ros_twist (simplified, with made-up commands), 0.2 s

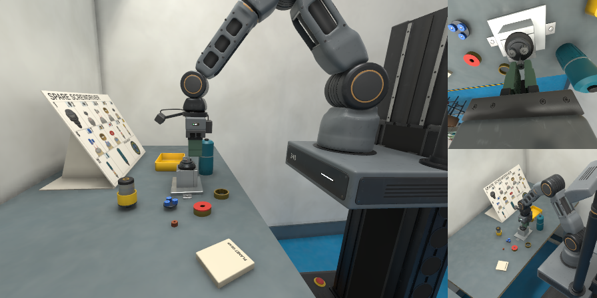R 480 -66 110, -1 0 -100, 5 -100 0, 11. Base. Camera 469 522 259, -12 -97 -23, -99 12 4

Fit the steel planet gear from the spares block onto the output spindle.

twist: {linear: {x: 0.000, y: 0.000, z: -0.016}, angular: {x: 0.00, y: 0.00, z: 0.00}}
gripper: {position: 0.009}
cmd_vel: {linear: {x: 0.000, y: 0.000}, angular: {z: 0.00}}
